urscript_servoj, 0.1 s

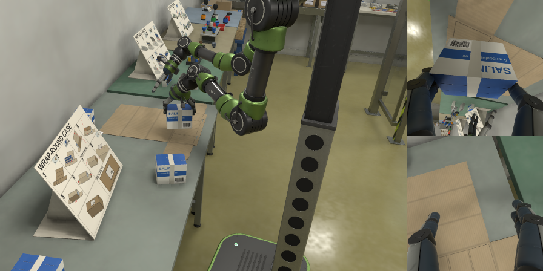R joints 18 21 75 46 -85 62, 677 -315 148, 47 -1 -88, -1 -100 0, 126, tips 0 -75 146, 12 74 147, -12 74 147. L joints -40 0 103 -30 -70 -102, 477 -73 149, 17 -36 -92, 89 46 -1, 106, tips 0 59 146, 12 -65 148, -12 -63 147. Torso joints 794. Base. Camera -104 1394 908, 26 -83 -49, -94 -33 6
servoj([0.3216, 0.3700, 1.3009, 0.8092, -1.4907, 1.0859]) # right
rq_move(0) # right
set_thumb([0.000, -0.075, 0.146]) # right
set_index([0.012, 0.074, 0.147]) # right
set_middle([-0.012, 0.074, 0.147]) # right
servoj([-0.6942, 0.0044, 1.8050, -0.5172, -1.2143, -1.7818]) # left
rq_move(41) # left
set_thumb([0.000, 0.059, 0.146]) # left
set_index([0.012, -0.065, 0.148]) # left
set_middle([-0.012, -0.063, 0.147]) # left
set_torso([0.794])
set_base([0.000, 0.000, 0.0000])

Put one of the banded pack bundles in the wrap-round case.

servoj([-0.7736, 0.1045, 1.6455, -0.5001, -1.1181, -1.7732]) # left
rq_move(71) # left
set_thumb([0.000, 0.024, 0.145]) # left
set_index([0.012, -0.045, 0.152]) # left
set_middle([-0.012, -0.028, 0.148]) # left
